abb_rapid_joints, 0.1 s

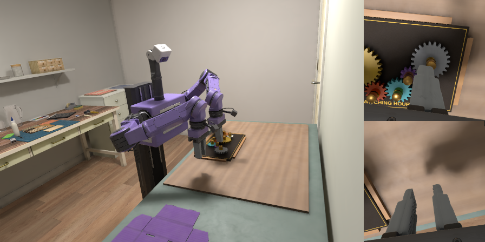R joints 98 58 102 98 -31 -138 -87, 503 -288 900, 0 0 -100, 2 -100 0, 27. L joints 130 -7 59 70 -17 -90 -89, 496 -91 887, 8 1 -100, 5 -100 0, 0. Torso joints 558. Base. Camera 1012 -1064 1356, -58 76 -31, 81 57 -11
T_ROB_R: MoveAbsJ [97.9,58.0,101.8,97.9,-30.8,-137.6,-87.5], vmax, fine, tool0;
T_ROB_R: g_MoveTo 26.7;
T_ROB_L: MoveAbsJ [130.1,-7.0,59.3,70.3,-16.7,-90.2,-89.5], vmax, fine, tool0;
T_ROB_L: g_MoveTo 0.0;
Set_torso [557.6];
Set_base [0.0,0.0,0.0];

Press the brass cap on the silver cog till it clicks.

T_ROB_R: MoveAbsJ [98.0,58.0,101.7,98.0,-30.7,-137.7,-87.4], vmax, fine, tool0;
T_ROB_L: MoveAbsJ [125.7,-9.9,59.1,62.8,-13.0,-94.5,-90.8], vmax, fine, tool0;
